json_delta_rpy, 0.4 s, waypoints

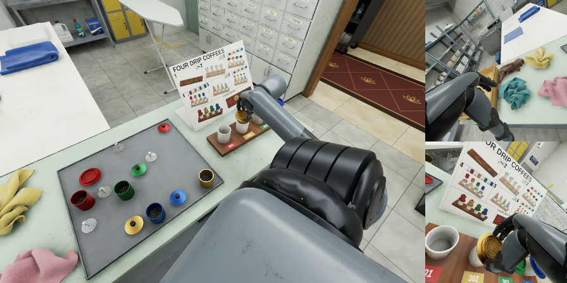R 362 -618 121, 2 -1 -100, 83 -56 2, 53, tips 16 11 124, 27 81 124, 6 80 124, -13 42 57. L 429 466 364, 0 0 -100, -98 -19 0, 96, tips 17 13 122, 29 -106 123, 6 -107 125, -18 -107 121. Base. Head -52 50. Camera 97 -60 660, 39 -50 -77, -79 -62 0

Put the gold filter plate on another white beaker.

{"right": {"position": {"x": -0.2, "y": -0.1, "z": -3.4}, "rotation": {"roll": -0.1, "pitch": -0.1, "yaw": 0.0}, "grip": 0.40, "thumb": {"thumb_x": 1.3, "thumb_y": 12.3, "thumb_z": -0.9}, "index": {"index_x": -1.0, "index_y": -6.6, "index_z": -0.6}, "middle": {"middle_x": 0.0, "middle_y": -5.6, "middle_z": -0.8}, "ring": {"ring_x": 0.2, "ring_y": -0.8, "ring_z": 0.5}}, "left": {"position": {"x": 0.0, "y": -0.1, "z": 0.1}}}
